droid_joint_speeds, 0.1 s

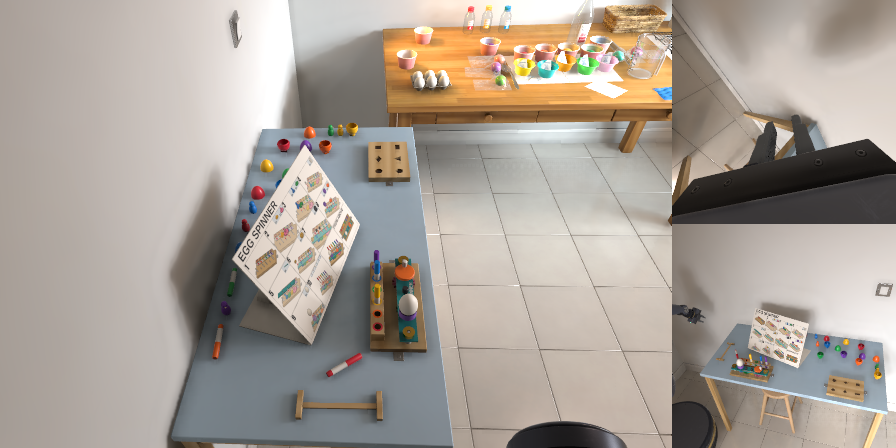R joints -41 31 93 -11 16 -72, 492 365 136, 52 38 -77, 66 40 64, 25. Torso joints 417. Base. Camera 215 318 957, 55 -45 -70, -67 -74 -5

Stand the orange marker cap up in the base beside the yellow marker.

[0.01, -0.01, 0.01, 0.02, -0.01, -0.02, 0.78, 0.000, 0.047, 0.279, -0.64]
